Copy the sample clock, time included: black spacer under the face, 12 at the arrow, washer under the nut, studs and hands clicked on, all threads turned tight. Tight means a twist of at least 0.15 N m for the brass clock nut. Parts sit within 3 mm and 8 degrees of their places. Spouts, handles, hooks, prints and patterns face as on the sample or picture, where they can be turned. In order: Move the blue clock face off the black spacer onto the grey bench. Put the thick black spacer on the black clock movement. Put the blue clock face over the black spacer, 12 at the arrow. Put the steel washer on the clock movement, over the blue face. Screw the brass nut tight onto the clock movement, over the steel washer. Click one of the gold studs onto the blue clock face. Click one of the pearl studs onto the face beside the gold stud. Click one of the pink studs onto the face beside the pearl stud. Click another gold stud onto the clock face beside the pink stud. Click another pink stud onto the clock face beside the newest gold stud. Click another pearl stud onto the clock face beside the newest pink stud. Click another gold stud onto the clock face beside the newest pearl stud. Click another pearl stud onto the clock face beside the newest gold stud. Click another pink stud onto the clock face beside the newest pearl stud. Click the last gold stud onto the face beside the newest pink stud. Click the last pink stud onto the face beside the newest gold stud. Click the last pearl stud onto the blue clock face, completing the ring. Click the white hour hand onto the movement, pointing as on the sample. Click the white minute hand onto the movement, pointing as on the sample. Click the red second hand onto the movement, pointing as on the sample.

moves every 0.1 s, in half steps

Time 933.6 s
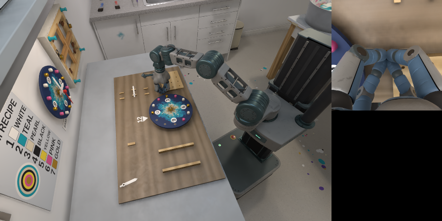C551 R484698454500600500560500580005t500488657i511500658m500512658r490500658e543622413

R470504496r506500497
R468502497
R470502496t500499500i498500500m500504500r499500500
R467504495r496500500e481520505
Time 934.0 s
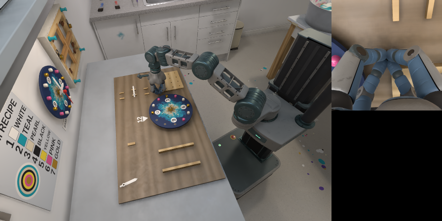C551 R478698453501600500560500580008t500487658i511500658m500514658r489500658e538625414

R470502496m500504500
R474502497m500503500r496500500
R485502500501500502500r497500500
Rt500499500i497500499
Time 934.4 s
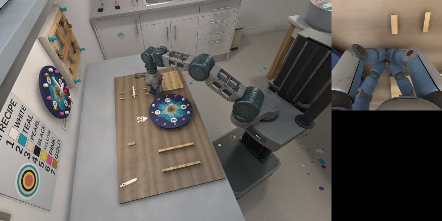C551 R473698453500600500560500580012t500487658i510500658m500518658r484500658e535628416

Rt500501497i492500495m500492496r507500496
Rt500502497i491500494m500490495r510500495
Rt500501498i494500496m500493497r507500497
Rt500499500i498500499m500497499r503500499
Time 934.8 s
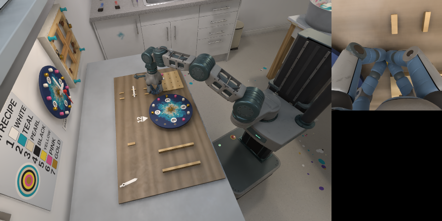C551 R473698453500600500560500580011t500486656i508500656m500516657r487500656e535627415

Ri498500499m500496498r503500499
R500496500t500499500i499500499m500496498r502500499
R500488500t500494501i506500500m500501499r497500500
R500478500500498500500t500488501i515500501m500507500r490500501
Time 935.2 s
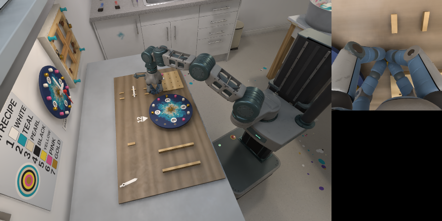C551 R473697453500600500560500580015t500482656i511500656m500517656r486500656e535627415

R500468500500494500500t500487501i518500501m500509501r488500501
R500464500500492500500t500492501m500508501r490500501
R500464500500490500500i507500500
R500470500500492500500t500501500
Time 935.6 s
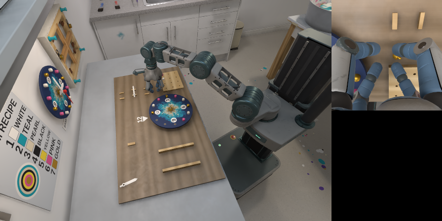C551 R473690453500600500555500583034t500472658i526500657m500525657r475500657e536624416

R500482500
hold
hold
R509504516499478498500t500502500i498500500m500498500r502500500
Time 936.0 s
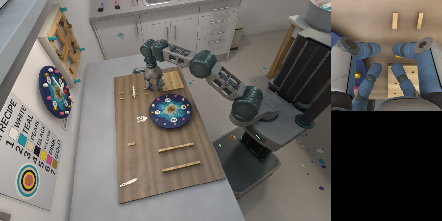C551 R473688453500600500555500584033t500473657i526500657m500525658r474500658e536624416

R518508532499456498500t500505498i492500497m500491497r509500497
R522510540500448500500t500502500i498500500m500499500r502500500e509500518
R519508532500454500500t500507497i489500495m500488495r512500495e510506512
R513504517500472500500t500498501i502500501m500502501r498500501e505502509
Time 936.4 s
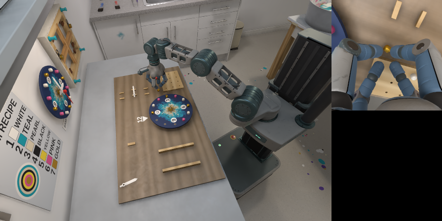C551 R478690460500600500522500598020t500479656i519500655m500518655r482500655e537624419

Rt500499501m500504501r496500501
R501500502i505500503
hold
Rm500501501
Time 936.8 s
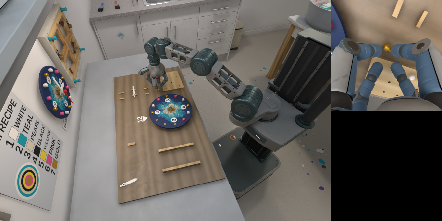C551 R478690460500600500521500598029t500476657i524500657m500524657r477500657e537624420

R498506499506500498500
R495516497516500498500
R493522491524500495500
R498524494527500494500
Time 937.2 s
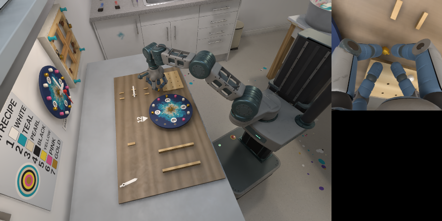C551 R477693460502599511520489597029t500476657i524500658m500524658r476500657e535623414

R501526498523500493500
R501530496515500496500
R499530498
R500524500
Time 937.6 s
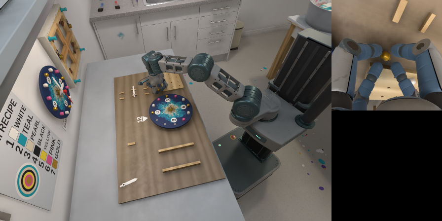C551 R477699460504598520520479596028t500476657i524500658m500524658r476500657e533623410

R500512500
hold
hold
Rt500504501i495500500m500495500r504500501
R502502501
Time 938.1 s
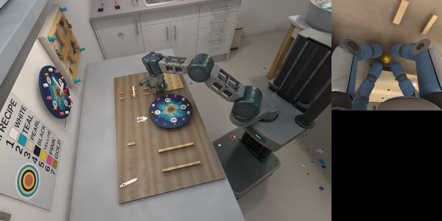C551 R477700459504598520520479596027t500477657i523500658m500523658r477500657e533624410

Rt500505500i495500500m500495500r504500500
R502504501t500506500i495500500m500494500r506500500
R502504501t500506500i495500500m500495500r506500500
Rt500505500i495500500m500494500
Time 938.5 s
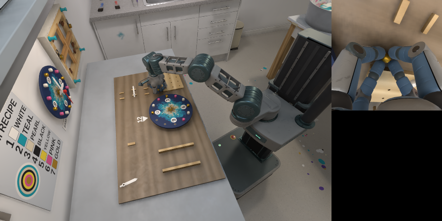C551 R477700459504598520520479596014t500484658i517500658m500517658r483500658e533624410

R502502499t500500499i495500500m500500499
Ri495500500m500500499r500500499
Rt500502499i499500499m500496498r503500498
Rt500506498i495500497m500491497r508500497
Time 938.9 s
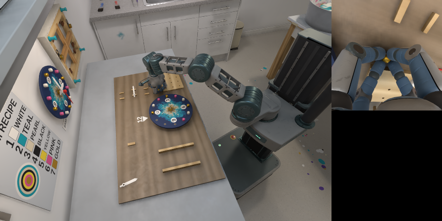C551 R478700460504598520520479596014t500484657i513500658m500517658r483500658e533624410

Ri494500496m500490496r509500496
Rm500492497r508500497
R500496500
R500490500498500501500
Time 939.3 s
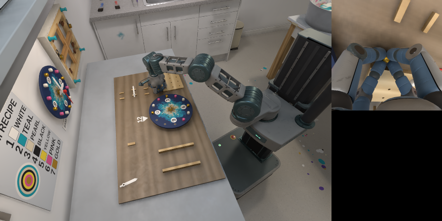C551 R478700460504598520520479596010t500486657i513500657m500515658r484500658e533623410

R500484500490500503500
R499482502481500505500
R499480504473500506500
R502476501471500506500
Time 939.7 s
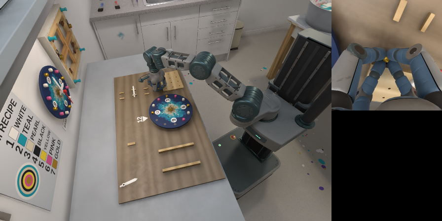C551 R477697459502600509520491598010t500485657i513500657m500515658r485500658e535624414

R512468482480500504500
R518462460
R520462438e529476456
R523466433
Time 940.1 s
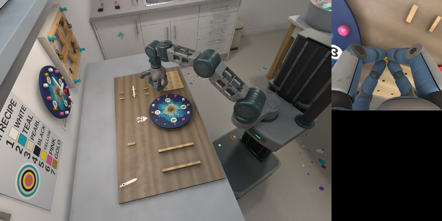C551 R480690452500600500520500598010t500485657i513500657m500515658r485500658e541621413

R524470433
R524474431
R523480429
R525482426
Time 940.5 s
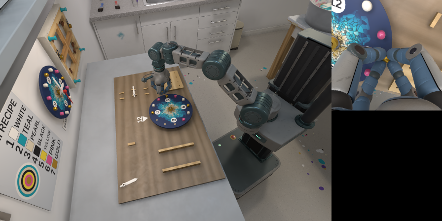C551 R485684437500600500520500598010t500486657i513500657m500515658r485500658e548615402

R527486426
R527488426
R525492426
R525494426i494499497m500494497r508499496
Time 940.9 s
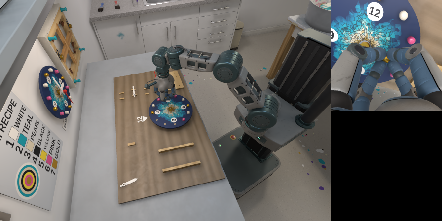C551 R490682424500600500520500598010t500486657i513500657m500515658r485500658e556610391

R524496424e537492454
R527498426e537494456
R526502424e536490459
R525502426e537486460
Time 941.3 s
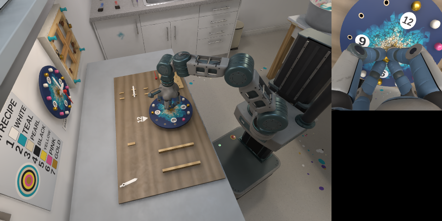C551 R496681406500600500520500598010t500486657i513500657m500515658r485500658e564607382

R525504426e535488463
R525504428e532488466
R522504438i494499497r508499496
R515502452i494499497r508499496
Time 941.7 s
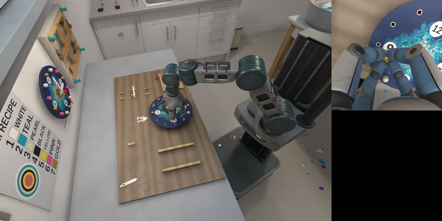C551 R501682391500600500521500598010t500486657i513500657m500515658r485500658e571605375

R509500473i494499497r508499496
Ri494499497r508499496
Ri494499497m500495498r508499496
Ri494499497r508499496
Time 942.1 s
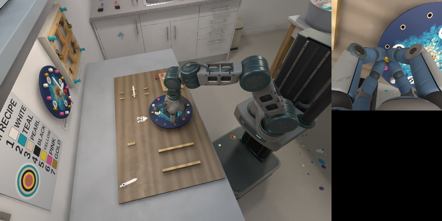C551 R503682388500600500521500598010t500486657i513500657m500515658r485500658e572604373

Ri494499497r508499496
R499506502492500502500i494499497r508499496e502510514
R499514504478500504500i494499497r508499496
R500518506467500507500i494498497r508498496
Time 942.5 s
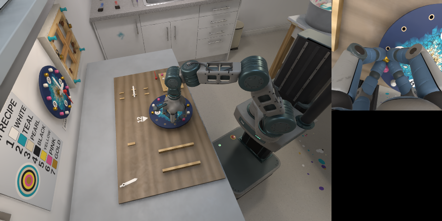C551 R502684387499600494520506598010t500486657i513500657m500515658r485500658e572606376

R500518506459500510500i494498497r508498496
R501522504459500508500i494498497r508498496
R501524502459500508500i494498497r508498496
R501520502466500505500i494498497r508498496
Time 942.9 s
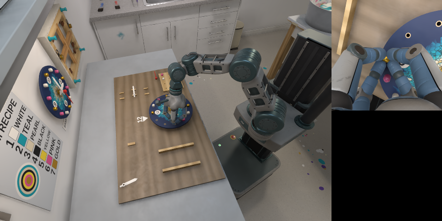C551 R502687388494595471519530593010t500486657i513500657m500515658r485500658e568606389

R502516501480500504500i494498497r509498496
R502514499490500501500i494498497r509498496
R502514499i494498497r508498496
R499510502t500502499i497499498m500497499r504499498
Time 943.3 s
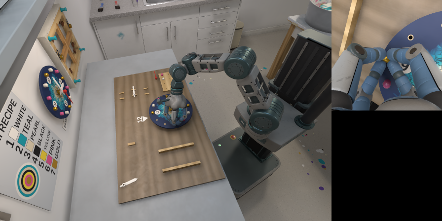C551 R502691387492591459519542589010t500486657i513500657m500515658r485500658e566607393

Rt500501500i499500500m500499500r500500499
Rt500498500i502500500m500502500r498500500
Rt500496500i504500500m500505500r496500500
Rt500492500i509500500m500510500r492500500
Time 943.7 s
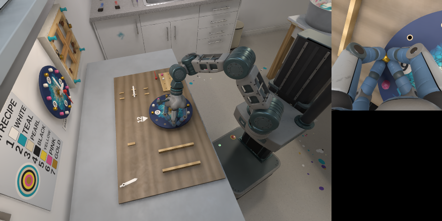C551 R502692387492590458519543589014t500483658i515500657m500516658r482500658e566607393

Rt500493500m500510500r494500500
Rt500496500m500510500
Rm500509501
hold
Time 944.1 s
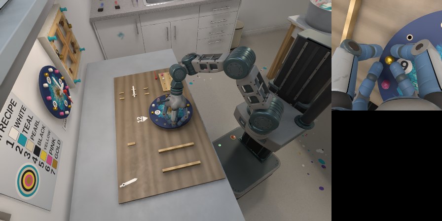C551 R502691388492591458519543589026t500477658i522500658m500522656r477500658e566607393

Rm500507502
R500498500
R500492500
R500488500506500500500m500506503
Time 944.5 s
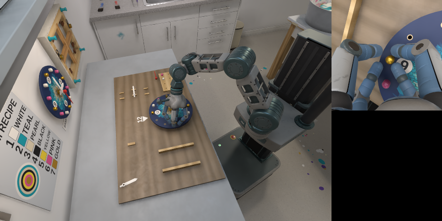C551 R502691387492591458519542589029t500477658i523500658m500524656r477500658e566607393

R499486498514500498500m500502502
R501484498524500495500m500496500
R499486498529500494500
R499486498531500493500m500495499
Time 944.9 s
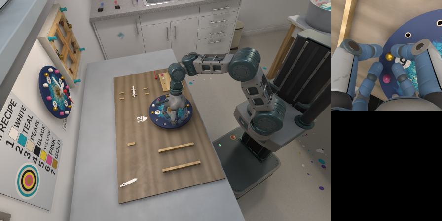C551 R502688388494596472520529594030t500477658i523500658m500526658r477500658e569605387

R499486498533500493500
R499486498534500495500
R501486496534500495500
R501488496526500495500
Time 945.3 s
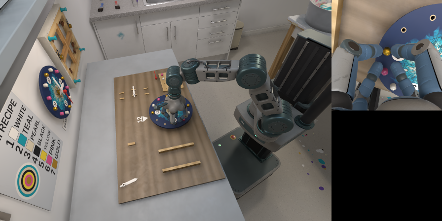C551 R502686388498600491521509597027t500477658i523500658m500523658r477500658e572606376

Re503512474
hold
hold
hold
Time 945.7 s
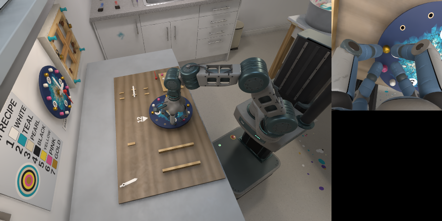C551 R502685388500600500521500598027t500477658i523500658m500523657r477500658e572606374

R500508500t500505500i495500500m500495500r506500500
R502514499
R502516499t500505500i495500500m500495500r506500500
R500516500t500506500i494500500m500495500r506500499
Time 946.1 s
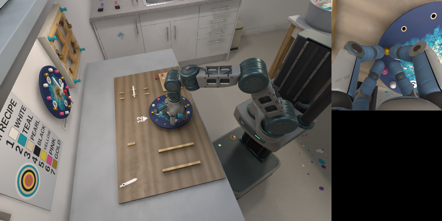C551 R503687388500600500521500598018t500482658i518500658m500519658r482500658e572607374

R498516501t500505500i495500500m500495500r506500500
R500516500t500506500i494500500m500495500r506500500
R501516502t500506500i494500500m500495500r505500500
R501518502t500506500i494500500m500495500r506500500
